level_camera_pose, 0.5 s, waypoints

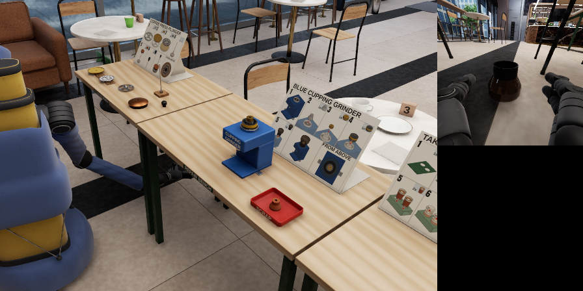R -167 1582 2200, 70 12 70, 71 0 -71, 141, tips 0 -83 177, 15 81 178, -15 81 178. Base. Camera 1683, 1 53 84, 100 -2 0
R458895800570512570571500429141t500500500i500500500m500500500 B500500500

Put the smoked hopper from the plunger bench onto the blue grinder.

R463900807570511571571499430117t500514500i500490500m500490500
